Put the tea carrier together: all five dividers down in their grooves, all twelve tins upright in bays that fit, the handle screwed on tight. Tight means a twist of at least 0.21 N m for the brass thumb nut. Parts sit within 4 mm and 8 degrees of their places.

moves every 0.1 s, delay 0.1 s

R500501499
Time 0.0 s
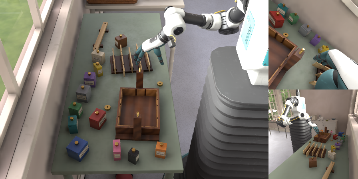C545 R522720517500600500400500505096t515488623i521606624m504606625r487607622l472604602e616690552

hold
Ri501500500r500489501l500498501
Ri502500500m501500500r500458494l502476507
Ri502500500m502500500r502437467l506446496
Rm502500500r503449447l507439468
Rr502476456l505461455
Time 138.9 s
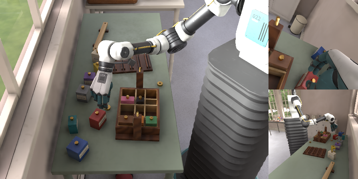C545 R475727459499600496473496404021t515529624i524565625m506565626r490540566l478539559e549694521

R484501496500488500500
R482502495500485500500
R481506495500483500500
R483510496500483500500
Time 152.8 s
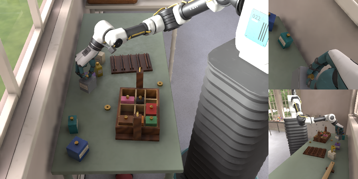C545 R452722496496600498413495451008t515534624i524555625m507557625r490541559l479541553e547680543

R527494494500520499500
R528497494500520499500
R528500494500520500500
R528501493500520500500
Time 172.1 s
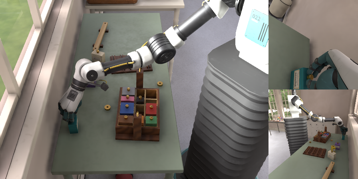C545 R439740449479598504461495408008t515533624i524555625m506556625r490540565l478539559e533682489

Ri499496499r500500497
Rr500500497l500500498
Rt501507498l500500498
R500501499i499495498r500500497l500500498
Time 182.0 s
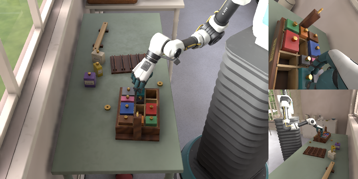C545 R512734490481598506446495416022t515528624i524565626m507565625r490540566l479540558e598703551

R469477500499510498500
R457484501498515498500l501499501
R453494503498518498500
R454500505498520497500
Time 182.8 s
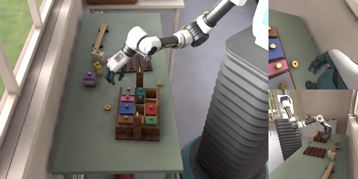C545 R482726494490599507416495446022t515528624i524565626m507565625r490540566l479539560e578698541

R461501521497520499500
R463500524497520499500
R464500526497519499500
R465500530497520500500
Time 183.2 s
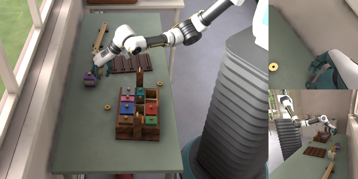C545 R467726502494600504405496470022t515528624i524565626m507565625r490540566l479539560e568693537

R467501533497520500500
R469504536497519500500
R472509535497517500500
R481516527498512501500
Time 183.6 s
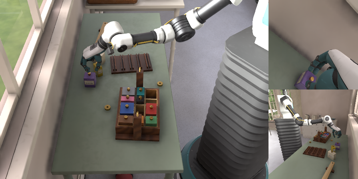C545 R454727515496600501400496495022t515528624i524565626m507565625r490540566l479539560e560687534

R490521516499507501500
R498517506
hold
hold
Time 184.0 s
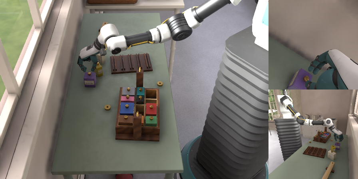C545 R449734521496600499400496504022t515528624i524565626m507565625r490540566l479539560e556683532

hold
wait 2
R502500501
hold
hold
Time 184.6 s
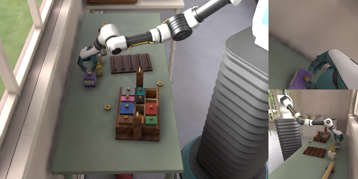C545 R449734521496600500400496504022t515528624i524565626m507565625r490540566l479539560e556684532

hold
R501508499
R501516499t500505500i500494500m500495500
R501518498
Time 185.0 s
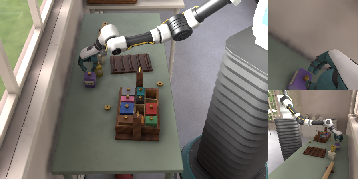C545 R450735521496600500400496504022t515529624i524565626m507565625r490540566l479539560e556684532

R501514499t500505500i500493499m500495500
R501508499t500504500i500493499m500495500
Rt500504500i500494500m500495500
Rt499500500i500501500m500495500
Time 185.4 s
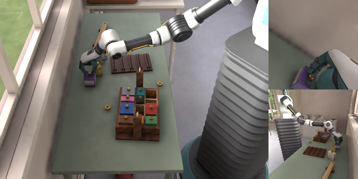C545 R449740521495600500400495504010t515534625i524557625m507559625r490540566l479539560e556684530

Rt500504499i499499499m499499499l500500499
Rt501508497i499497498m499498498r500500498l500500498
Rt501507498i499497499r500500497l500500497
hold
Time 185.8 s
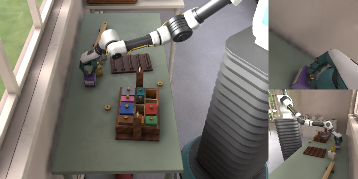C545 R449740521496600500400496504008t515535624i524557625m506558625r490540565l479539559e556684530

R501495500t500505499i499496499r500500497l500500497
R501485500
R503471498500496500500m500497499r500501498l500501498
R507459493500489500500r499501498
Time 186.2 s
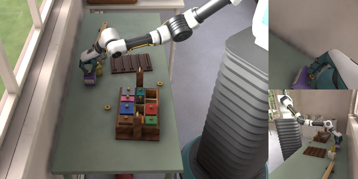C545 R450738521496600500400496504008t515535624i523557625m506558625r491540562l479539556e556684530

R512455488500484500500t501507498l500501499
R517460483500481500500r500501498l500501499
R522467479500479500500t501508498r500501498l500501498
R527474476500478500500m500497499
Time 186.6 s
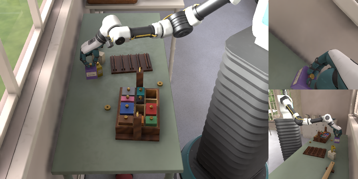C545 R454721516495600499402495483008t515535624i523556625m506558625r490541559l478540554e558684539

R531480474500478500500
R533485474500478500500
R535490474500478499500
R535493476499478499500
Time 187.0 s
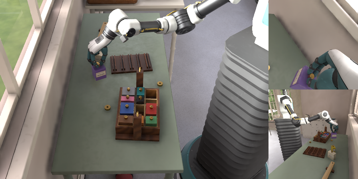C545 R466714506495600498411495455008t515535624i523557625m506558625r490542558l478541553e562685547

R537496477499478499500
R538498480499479500500
R539500481500479500500
R540500483500478500500
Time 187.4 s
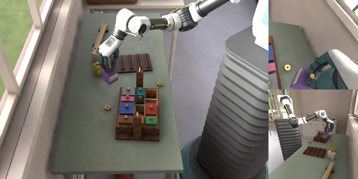C545 R480712498496600497427495432008t515535624i524557625m506558625r490542558l478541553e566686553

R540500485500479499500
R541500487500478499500
R542501488499478499500
R542501490499479500500
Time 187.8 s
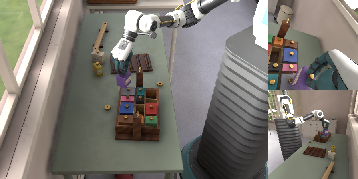C545 R495712492497600497450496414008t515535624i524557625m506558625r490542558l478541553e570686560

R544501492499479500500
R544501494500479500500
R544507496500479499500
R545516498500479499500
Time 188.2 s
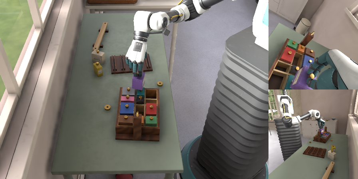C545 R512712490498600496476495403008t515535624i524557625m506558625r490542558l478541553e573682569

R537525499500483499500
R523530499500490500500
R510526498
R502514498500499499500
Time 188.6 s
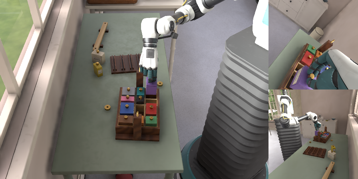C545 R524720490499600496494496400008t515535624i524557625m506558625r490542558l478541553e579683573

R500504499
hold
hold
hold
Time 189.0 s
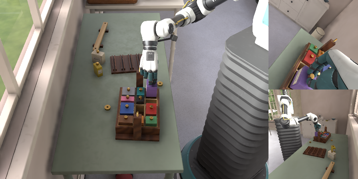C545 R525724490500600495495496400008t515535624i524557625m506558625r490542558l478541553e580685571

hold
R500501498
hold
hold
hold
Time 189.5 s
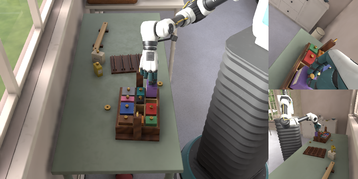C545 R525724490500600496495496400008t515535624i524557625m506558625r490542558l478541553e580686571

R500503499500502500500
R500505499499503500500
R500507499
R500507499t500507498i499496498m500496498r500501499
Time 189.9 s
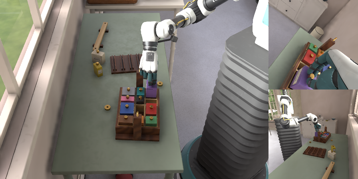C545 R524725490500600495493495400008t515535624i524557625m506558625r490542558l478541553e581686571

R500507498500501500500
R501507498
R501505499
hold
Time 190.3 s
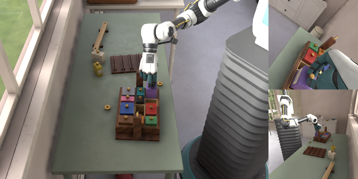C545 R524727490500600495492495400007t515535624i523557625m506558625r490543557l478541552e582687570

R500501499
hold
hold
R500507499
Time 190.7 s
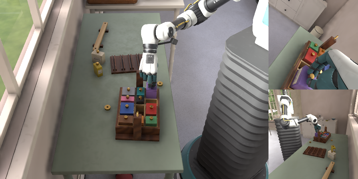C545 R524728490500600495492495400007t515535624i523557625m506558625r490543557l478541552e583688570

R500514499
R501519499
R501518498
R501516499
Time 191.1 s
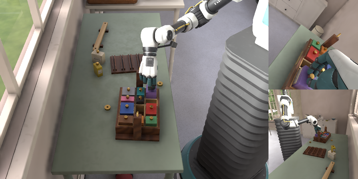C545 R524732490500600495492495400007t515535624i523557625m506558625r490543557l478541552e584690567

R500513499
R500508499
hold
hold
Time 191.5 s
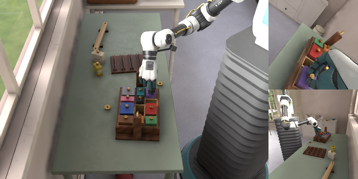C545 R524737489500600494492495400008t515535624i523557625m506558625r490543557l478541552e586693565

Rt500505498i500497499m500497499
Rt500502500i500499500m500499500
Rt500499500i500501500m500501500
Rt500497500i500503500m500503500
Rt500495500i500505500m500505500
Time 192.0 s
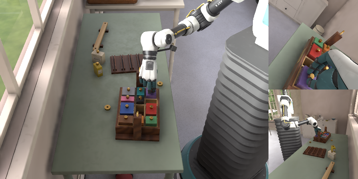C545 R524737490500600495492495400009t515535625i524557625m506559626r490543557l478541552e586693565

Rt500494500i500507500m500506500r500498503l501499502
Rt500494500r500498504l501498503
Rt500495500i500503500m500502500r500499503l500499505
Rr500500502
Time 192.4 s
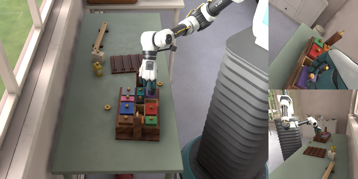C545 R524737490500600495492495400020t515530624i524564625m506565625r490541560l479540554e586693565

Rt501498500r500500502l500500503
hold
Rr500500502l501500502
R501500499r500500502
R501492499r500500502
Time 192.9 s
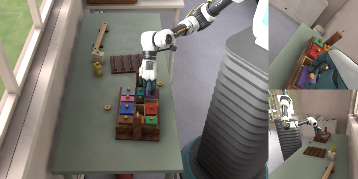C545 R524737490500600495492495400023t515527624i524565625m506565625r490541563l479539559e586693565

R498482499t500501500r500500502
R486472497500505500500t500502500
R472468495500510500500
R459475495500515500500
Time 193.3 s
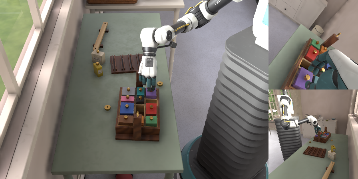C545 R523730490500600495490495401023t516527624i524565625m506565625r490541566l479539560e583690567

R453486496500518500500
R451495499500520500500
R452498502500521500500
R455500506501520501500
